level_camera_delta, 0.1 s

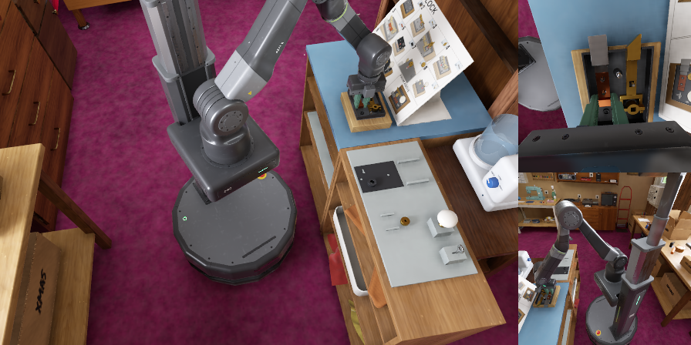R 310 991 881, 1 100 0, 99 -1 12, 19. Base. Camera 1044, -3 85 53, 100 4 0

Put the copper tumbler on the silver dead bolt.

R500489500500500500515 B500500500
